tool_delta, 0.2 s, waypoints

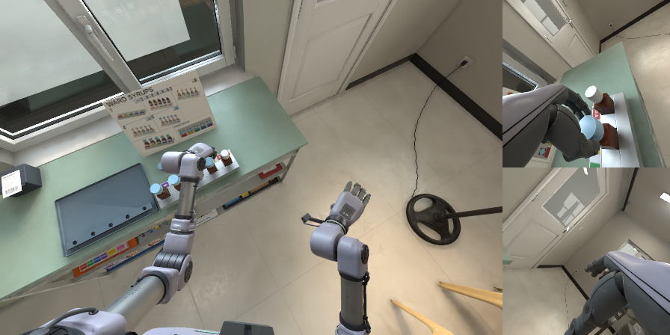R 325 671 142, 42 85 33, 49 -52 70, 96, tips 15 -12 123, 26 105 124, 5 106 125, -16 106 122, -40 102 103. L -190 778 330, -4 100 3, -52 0 -85, 44, tips 15 -17 124, 23 -76 125, 5 -77 125, -12 -43 56, -28 -40 51. Base. Camera 916, 0 93 36, 100 0 0

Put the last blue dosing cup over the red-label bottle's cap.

Rt500500500i500500500r500500500 L500500498500500500509t500504500i501495500m500497500r500501505l501502506 B500500500
